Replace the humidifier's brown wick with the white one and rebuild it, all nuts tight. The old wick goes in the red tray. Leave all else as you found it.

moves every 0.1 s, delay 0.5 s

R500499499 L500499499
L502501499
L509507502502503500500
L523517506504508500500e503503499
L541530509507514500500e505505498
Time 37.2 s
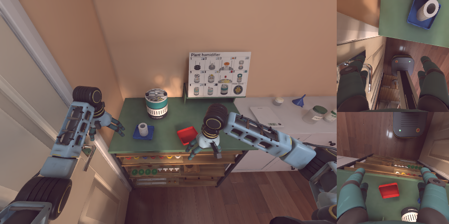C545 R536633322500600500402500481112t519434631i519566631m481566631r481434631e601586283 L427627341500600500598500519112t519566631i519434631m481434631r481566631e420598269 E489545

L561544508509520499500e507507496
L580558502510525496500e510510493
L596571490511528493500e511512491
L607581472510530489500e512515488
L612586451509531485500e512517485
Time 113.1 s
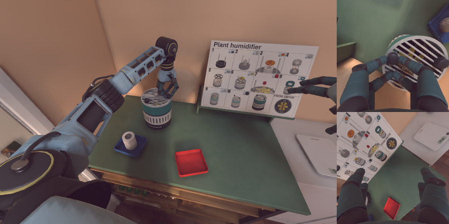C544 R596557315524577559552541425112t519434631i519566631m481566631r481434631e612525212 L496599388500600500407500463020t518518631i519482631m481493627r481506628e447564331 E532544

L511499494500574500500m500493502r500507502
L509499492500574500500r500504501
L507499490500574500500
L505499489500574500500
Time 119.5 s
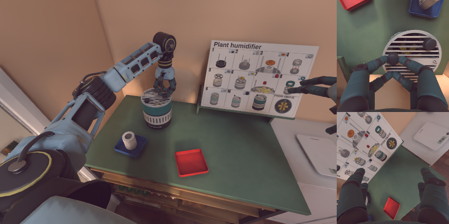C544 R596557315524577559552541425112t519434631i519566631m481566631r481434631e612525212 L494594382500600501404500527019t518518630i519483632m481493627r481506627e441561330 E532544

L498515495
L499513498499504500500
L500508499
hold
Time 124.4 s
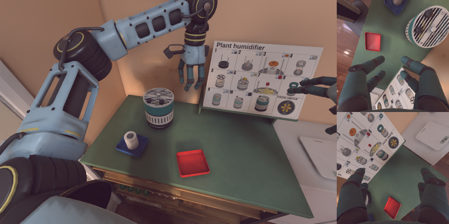C544 R596557315524577560552542425112t519434631i519566631m481566631r481434631e611525211 L516564353500600500473500596032t518524631i519476631m481476631r481525632e449531329 E532544

B503500553
B502500539
B501500521
hold
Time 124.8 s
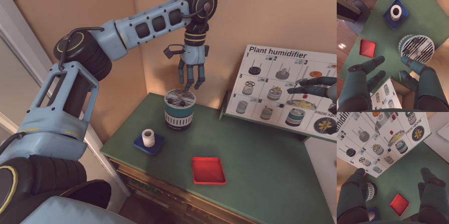C544 R596558315524577559552541425112t519434631i519566631m481566631r481434631e612525208 L516564353500600500473500596032t518524631i519476631m481476631r481525632e450531328 E532544

hold
hold
hold
hold
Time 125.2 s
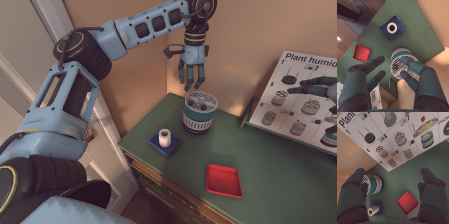C544 R596557315524577559552541425112t519434631i519566631m481566631r481434631e612524210 L516564353500600500473500596032t518524631i519476631m481476631r481525632e449531328 E532544

R498501501500501501500t500501500i500499500m500499500r500501500 L499499501500501499500
R493508508501504505500t500512500i500488500m500488500r500512500 L499494507500506497500
R486516516501509511500 L499489517501513494500
R478527527501514517500t500511500i500489500m500489500r500511500 L499490533502523489500
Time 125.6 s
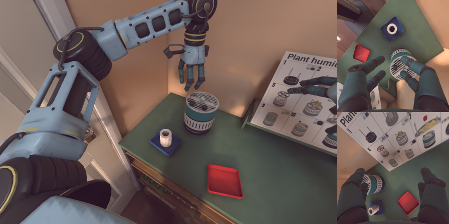C544 R596557315524577559552542425112t519434631i519566631m481566631r481434631e612525212 L516564353500600500473500596032t518524631i519476631m481476631r481525632e447531328 E532544

R472533535501518522500t500511499i500490499m500490499r500510499 L499494548504533484500
R469537539501520524500t500511500i500489500m500489500r500511500 L498499557507539481500
R468538540501521525500t500511500i500489500m500489500r500511500 L498501561510541479500
R468538539501522525500t500512500i500488500m500488500r500512500 L498506560513540479500
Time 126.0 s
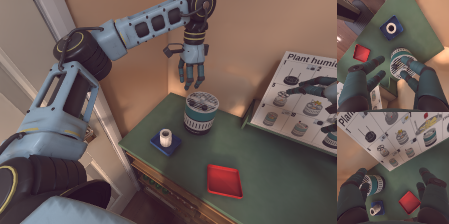C544 R595559317523577559549543424102t519441632i519560632m481560632r481440632e612525213 L516563355502600500477500597032t518524631i519476631m481476631r481525632e448531328 E532544

R469538538500522525500t500512500i500489500m500489500r500511500e480517544 L499513557515538480500
R469539538499522524500t500512500i500489500m500489500r500511500 L499527549515532483500
R469539538499523524500t500512500i500488500m500488500r500512500 L499540539514525486500
R469539539498523523500t500505500i500488500m500488500r500512500 L499550526510516491500
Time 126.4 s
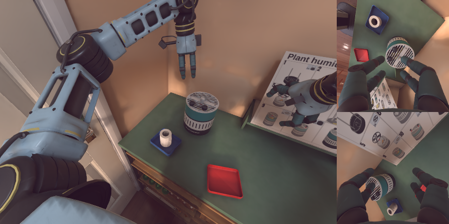C544 R586571328515582555519552417076t519455631i519547631m481547631r481453631e609527225 L517561371520598500515497599032t518524631i519476631m481476631r481525632e448533328 E532544

R469537538498523523500t500504500i500494500m500494500r500506500 L499556514507509494500
R473533533497520520500i500498499m500498499r500502499 L499559505
R478526526498516516500t500508499i500492498m500492498r500508498 L499559500
R486516515499510510500t500501500i500499500m500499500r500501500 L500552498
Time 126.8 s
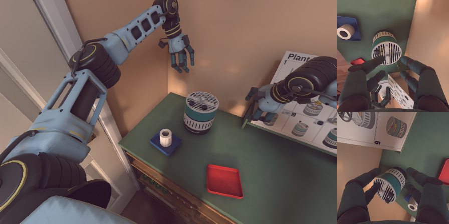C544 R575584342505586551481551416048t519470631i519534631m481534631r481466631e602532241 L517567390542591500552476582032t518524631i519476631m481476631r481525632e451539330 E532544

Ri500499500m500499500r500501500 L501542497
R499501500 L501525497
L500511497
hold
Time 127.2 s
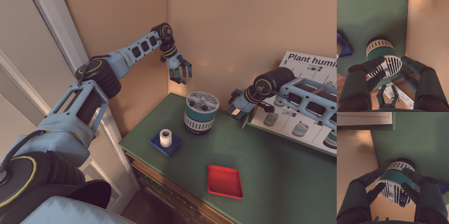C544 R565597355495588547448538424034t519475631i519526631m481526631r481474631e592542254 L517586396548588502559466573032t518524631i519476631m481476631r481525632e449548331 E532544

hold
hold
hold
hold
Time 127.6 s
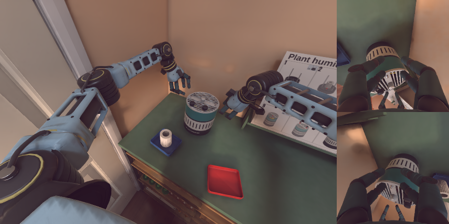C544 R562600358492588547441534427031t519476631i519524631m481524631r481476631e587546258 L517600396548588502559466573032t518524631i519476631m481476631r481525632e447555331 E532544

hold
hold
L501498497
hold
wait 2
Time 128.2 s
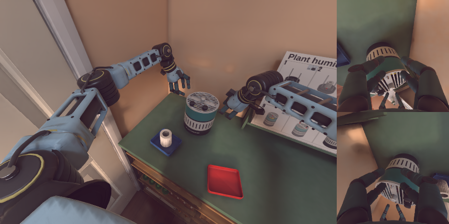C544 R562600358492588547441534427031t519476631i519524631m481524631r481476631e587546258 L517600396548588502559466573032t518524631i519476631m481476631r481525632e447556331 E532544

R500513498 L501513497
R500527498500501500500 L501527496
R500539498 L502539496
R500542498 L501542497
R500544498 L501543497
R500543498 L500543497
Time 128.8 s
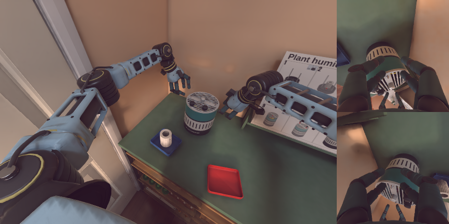C544 R562600358492588547441534427031t519476631i519524631m481524631r481476631e587546258 L517600396548588502559466573032t518524631i519476631m481476631r481525632e447556331 E532544

R498540499 L501540496
R497534500 L503534495
R495523502 L506523493
R493511504 L507511492
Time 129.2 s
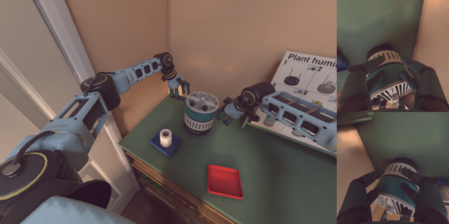C544 R563612358493588547440534427031t519476631i519524631m481524631r481476631e587551259 L518611395548588502559466573032t518524631i519476631m481476631r481525632e447560331 E532544

R493503503 L507502492
R493499503 L506499492
R494499502 L506499493
R494499503 L507499493
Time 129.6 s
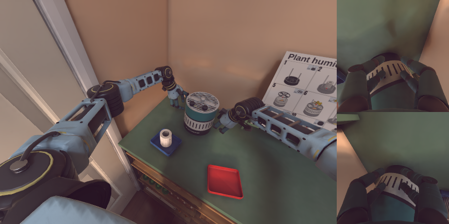C544 R562626358493588547441534427032t519476631i519524631m481524631r481476631e584558260 L518626394548588502559466573032t518524631i519476631m481476631r481525632e449567330 E532544

Rm500500501 L507499493500501500500r500499499
Lm500499501
R493499502r500500501 Lr500498499
hold
